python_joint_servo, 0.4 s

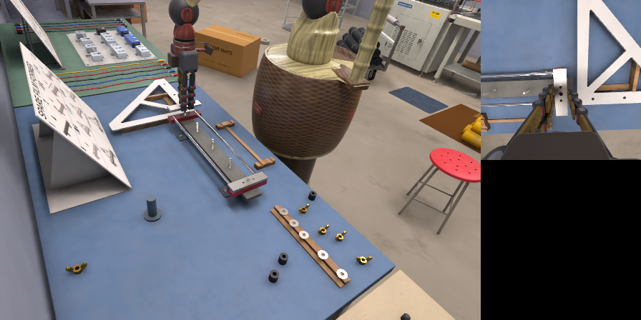R joints 1 10 42 105 1 23 -12, 478 -5 106, 0 0 -100, 19 -98 0, 27. Torso joints 314. Base. Camera 702 879 605, -36 -69 -63, -92 38 11
arm.servo_j([0.015, 0.180, 0.732, 1.825, 0.009, 0.400, -0.215])
arm.gripper.move(0.027)
torso.move(0.314)
base.move(0.000, 0.000, 0.000)

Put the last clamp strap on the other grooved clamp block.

arm.servo_j([0.015, 0.186, 0.737, 1.823, 0.006, 0.391, -0.212])
arm.gripper.move(0.018)
